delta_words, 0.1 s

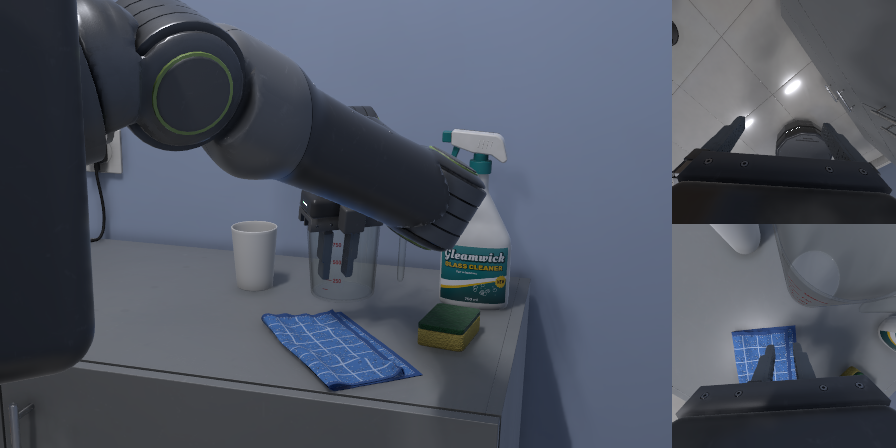R 5 379 1219, -9 98 19, 92 0 40, 25. L -809 405 928, 0 100 0, 87 0 49, 110. Camera 461, 0 25 97, 100 -1 0

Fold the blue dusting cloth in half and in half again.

R right 4 up 1 near 8 tipnear 1 tipright 1 close 3 L right 0 tipaway 0
